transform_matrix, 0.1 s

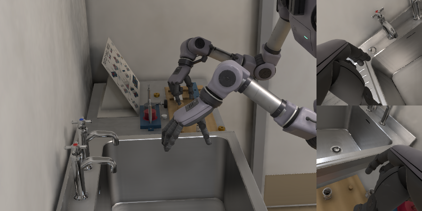R 469 -240 141, -17 18 -97, 77 63 -1, 41, tips 15 8 125, 24 84 126, 5 43 74, -11 40 66, -27 37 59. L 520 425 293, 0 0 -100, -100 0 0, 96, tips 15 12 123, 26 -105 124, 5 -106 125, -16 -106 122, -40 -102 103. Base. Camera 634 1608 923, -3 -92 -40, -100 4 -3
right matrix: -0.612 0.773 -0.166 0.469 0.751 0.634 0.185 -0.240 0.248 -0.011 -0.969 0.141; gripper: 0.041; thumb: 0.015 0.008 0.125; index: 0.024 0.084 0.126; middle: 0.005 0.043 0.074; ring: -0.011 0.040 0.066; little: -0.027 0.037 0.059
left matrix: 0.000 -1.000 -0.001 0.520 -1.000 0.000 0.000 0.425 0.000 0.001 -1.000 0.293; gripper: 0.096; thumb: 0.015 0.012 0.123; index: 0.026 -0.105 0.124; middle: 0.005 -0.106 0.125; ring: -0.016 -0.106 0.122; little: -0.040 -0.102 0.103
base: 0.000 0.000 0.000

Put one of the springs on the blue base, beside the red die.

right matrix: -0.555 0.805 -0.210 0.432 0.768 0.593 0.240 -0.216 0.318 -0.028 -0.948 0.125; thumb: 0.015 0.007 0.125; ring: -0.012 0.040 0.066
left matrix: 0.000 -1.000 0.001 0.520 -1.000 0.000 0.001 0.425 -0.001 -0.001 -1.000 0.293
